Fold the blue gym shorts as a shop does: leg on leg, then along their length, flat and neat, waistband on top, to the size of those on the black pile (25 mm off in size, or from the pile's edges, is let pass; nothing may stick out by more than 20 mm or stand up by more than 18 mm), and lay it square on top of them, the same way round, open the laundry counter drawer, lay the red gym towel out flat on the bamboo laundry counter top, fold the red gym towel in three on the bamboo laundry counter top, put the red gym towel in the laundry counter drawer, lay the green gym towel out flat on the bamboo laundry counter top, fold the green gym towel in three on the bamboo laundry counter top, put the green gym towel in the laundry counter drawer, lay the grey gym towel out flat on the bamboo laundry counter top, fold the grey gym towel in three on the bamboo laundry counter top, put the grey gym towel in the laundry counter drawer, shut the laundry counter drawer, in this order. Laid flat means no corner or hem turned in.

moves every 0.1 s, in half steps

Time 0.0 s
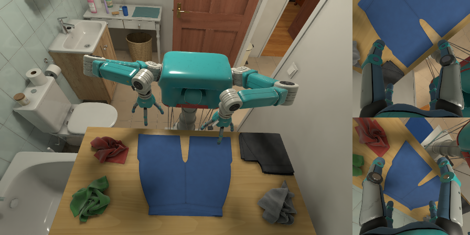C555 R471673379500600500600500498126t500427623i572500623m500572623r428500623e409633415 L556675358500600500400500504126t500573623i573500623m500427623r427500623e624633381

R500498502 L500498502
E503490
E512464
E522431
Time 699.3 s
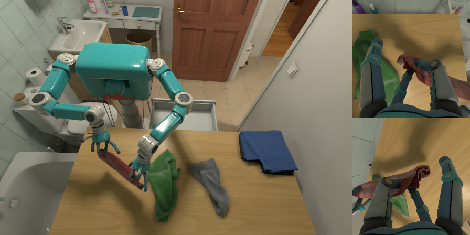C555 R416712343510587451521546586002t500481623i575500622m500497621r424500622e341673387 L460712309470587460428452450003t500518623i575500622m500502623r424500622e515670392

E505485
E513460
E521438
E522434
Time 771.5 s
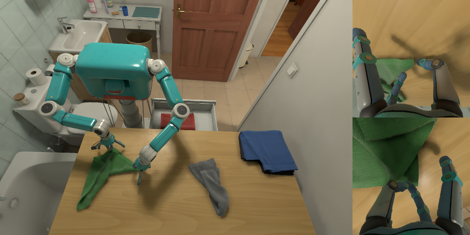C555 R409751366501600491489509599000t500492621i575500622m500499621r425500622e338693391 L456749333469595500595531501034t500524623i596500608m500477623r406500610e513694394

Rt500502498i494500502m500496496r506500502 Lr497500497
Rt500498500i499500500m500501499r500500501
Rt500498500i507500497r493500498
Ri511500495r489500496
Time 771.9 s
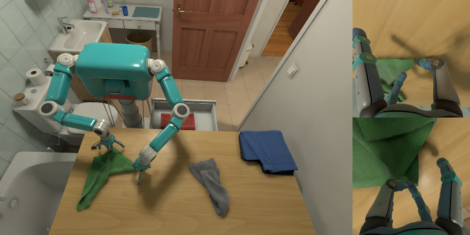C555 R409751366501600491489509599000t500489621i572500623m500501621r427500623e338693391 L456749333469595500595531501034t500524623i596500608m500477623r406500610e513694394

Rt500499501i524500486m500504502r477500486
hold
Rm500503502
Rt500502501m500501501
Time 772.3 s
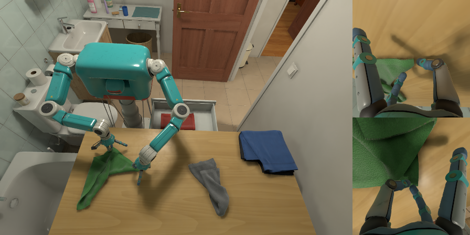C555 R409751366501600491489509599003t500488622i594500610m500504623r406500611e338693391 L456749333469595500595531501034t500524623i596500608m500477623r406500610e513694394

R500498500502502500500t500493501i502500498m500514501
R500502500504504500500m500514500
R498504498506506500500
R496504498508506500500
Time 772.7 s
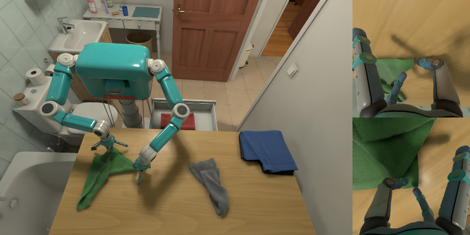C555 R408752366500600494492506599020t500482623i596500609m500516623r404500609e339694391 L456749333469595500595531501034t500524623i596500608m500477623r406500610e513694394

R498504498508506500500
R498506498506506500500t500501500m500501500
R498504500504504500500t500501500
Rm500499500
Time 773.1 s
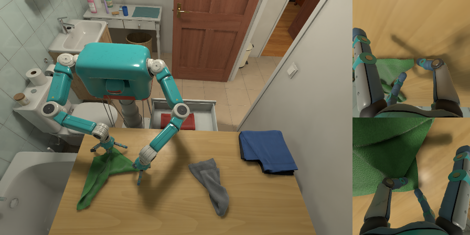C555 R408754365500600499496501600023t500482623i596500608m500518623r404500609e340695391 L456749333469595500595531501034t500524623i596500608m500477623r406500610e513694394

hold
hold
R500498500
R500502500
R500506502
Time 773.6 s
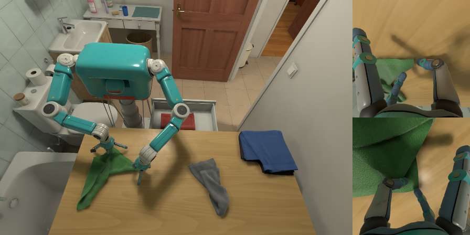C555 R408754365500600499496501600022t500483623i596500608m500517623r404500609e340695392 L456749333469595500595531501034t500524623i596500608m500477623r406500610e513694394

R500508502
R500508502
R500508502
R500508502t500499500m500501500
R500508502
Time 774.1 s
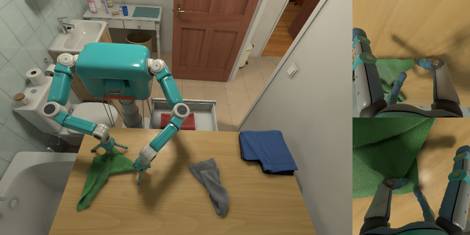C555 R408756365500600499496501600021t500483623i596500608m500517622r404500609e340696392 L456749334469595500595531501034t500524623i596500608m500477623r406500610e513694394

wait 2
Rm500502502
Rt500499500m500501501
Rt500505498i498500502m500493497r501500501
Rt500510495i495500504m500486493r504500503
Rt500513494m500483491r505500504
Rt500509496i495500504m500488494r505500504
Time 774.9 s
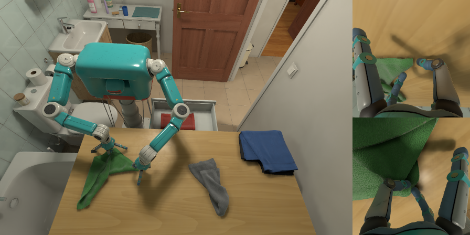C555 R408756365500600499496501600002t500491619i593500612m500506617r407500612e340696392 L456749333469595500595531501034t500524623i596500608m500477623r406500610e513695394

Rt500503500i495500504m500497499r505500504
Rt500488506i505500496m500514508r495500496
Rt500486506
Rt500497505m500505506
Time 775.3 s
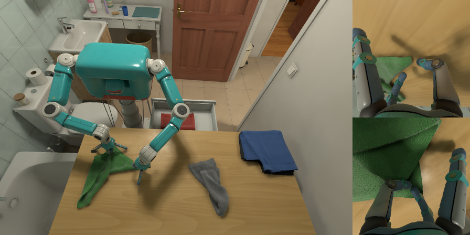C555 R408756365500600499495501600005t500490620i594500611m500508619r406500611e340696392 L456749333469595500595531501034t500524623i596500608m500477623r406500610e513694394

R498504500t500501504
R498506500t500503503
Rt500504502m500499502
Rt500504501m500498501
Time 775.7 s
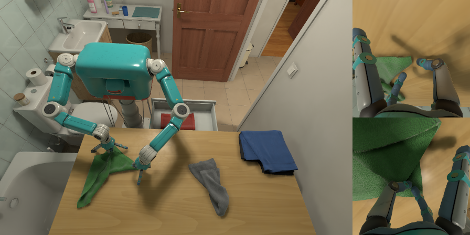C555 R408756365500600499495501600002t500493623i596500609m500508622r404500609e340696392 L456749334469595500595531501034t500524623i596500608m500477623r406500610e513694394

R498508502t500499501m500497501
Rm500497501
R498508504m500496501
R498506502t500503499m500497498
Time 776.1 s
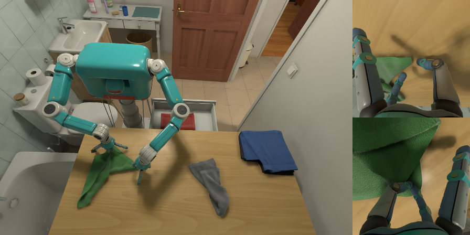C555 R408755365500600499495501600000t500494623i596500609m500505623r404500609e340696392 L456749334469595500595531501034t500524623i596500608m500477623r406500610e513694394

Rt500513493i497500502m500485490r502500502
Rt500520487i495500504m500476480r505500504
Rt500521485i495500504m500473477r507500505
R498506504i495500504r506500505
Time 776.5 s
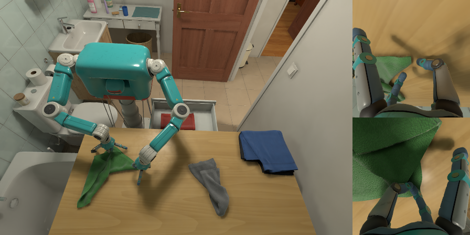C555 R408756365500600499496501600000t500496622i592500612m500504622r408500612e340696392 L456749333469595500595531501034t500524623i596500608m500477623r406500610e513694394

Ri495500504r505500504
R498508502i495500504r506500504
Ri494500504
Ri494500504r505500503
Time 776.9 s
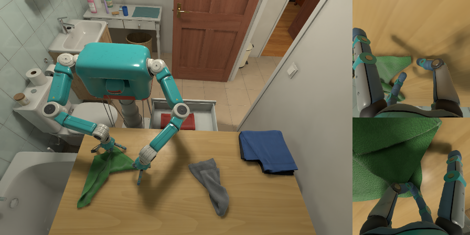C555 R408756365500600499495501600000t500497622i587500616m500504622r415500617e340696392 L456749334469595500595531501034t500524623i596500608m500477623r406500610e513694394

Ri494500504r506500503
Ri494500503r506500503
Ri496500502r505500503
R498506502r505500502
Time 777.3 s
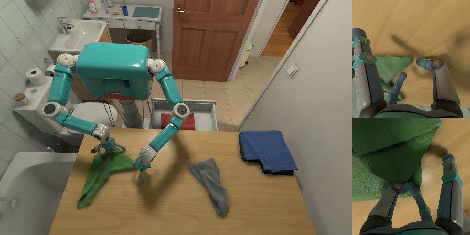C555 R408756365500600499495501600000t500497622i580500620m500504622r421500620e340696392 L456749333469595500595531501034t500524623i596500608m500477623r406500610e513694394

Ri497500501r504500502
hold
Ri497500501
Ri498500501
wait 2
R500494506t500517488i501500499m500477481r498500499 Lt500497499m500505499r498500498
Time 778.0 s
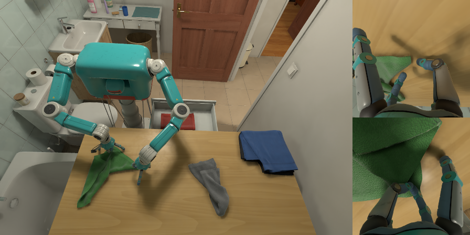C555 R408756365500600499495501600000t500497622i576500622m500504622r425500622e340696392 L456749333469595500595531501034t500524623i596500608m500477623r406500610e513694394

R500482508t500503495i510500495m500492492r490500495 Lt500491497i498500502m500513495r501500500
R500480510498498500500t500488500i516500490m500511500r485500491 L500498502500500494500t500496499i499500500m500506498r498500499
R500482510494496500500t500482501i515500491m500518502r485500490 L500496504500500490500t500501501m500498501
R500486512492494500500i511500492r487500490 L496496504500500486500i501500499
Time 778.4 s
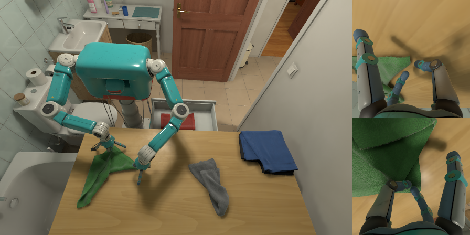C555 R408753367500600497494503600009t500488622i588500615m500510621r412500615e339695391 L456749334473596500596527501022t500519622i594500611m500484621r406500611e512694394

R500488512492492498500i508500494 L496498504500500486500i502500498
R498490512492492498500 L496498504500500486500i502500498
R498494512492492500500 L498498506500500486500i503500497
R500496510492494500500 L498498506500500488500i502500498m500499500
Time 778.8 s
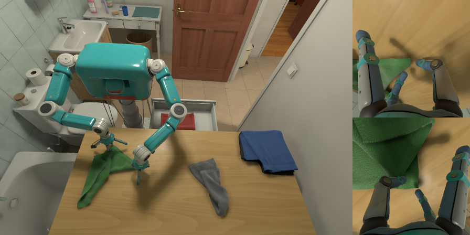C555 R408751369501600491488509599030t500478623i596500609m500521623r405500609e336694391 L455749334483599500599517501029t500522623i593500612m500479623r404500609e509692392

R500496508494496500500 L496498506500500490500i502500498
R500496506496498500500
Li502500498
L502498502i502500498
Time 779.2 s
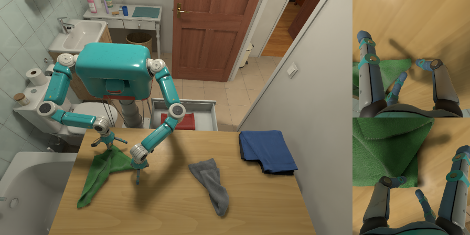C555 R408751370502599488486512598030t500478623i596500608m500522623r404500609e335694391 L455749335488599500599512501030t500522623i592500613m500478623r404500609e507691391

Li502500498
hold
hold
R500498514500498500500 L500500510498496502500
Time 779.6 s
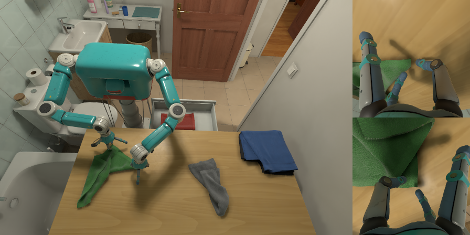C555 R408751370502599488486512598030t500478623i596500608m500522623r404500609e335694391 L455750335487599500599513501030t500522623i590500614m500478623r404500609e507691391

R500500524 L500502518498490506500
R500504520 L500506516498490508500
R500508512 L500510510500492506500
R500514506 L500516504
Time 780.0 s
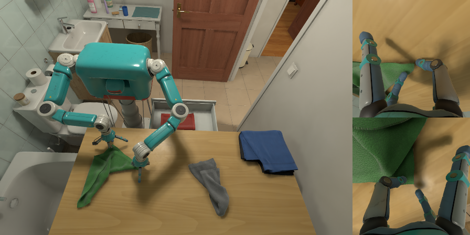C555 R408753373502599488486512598030t500478623i596500608m500522623r404500609e335695392 L455752338483599499598517508030t500522623i590500614m500478623r404500609e511693393

R500516504 L500518502
R500508502 L500512502
hold
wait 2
R500498502 L500498502
